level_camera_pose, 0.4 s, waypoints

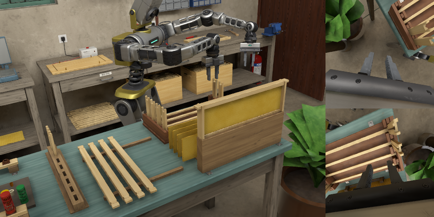R 237 584 1621, 1 100 0, 92 -1 38, 36. L 463 562 1744, -8 96 -28, -96 0 28, 30. Base. Camera 801, -3 42 91, 100 6 0
R559646655501600500592499538036 L616640686492596472404500528030 B500500500

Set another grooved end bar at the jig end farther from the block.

R533644636500600500600500497036
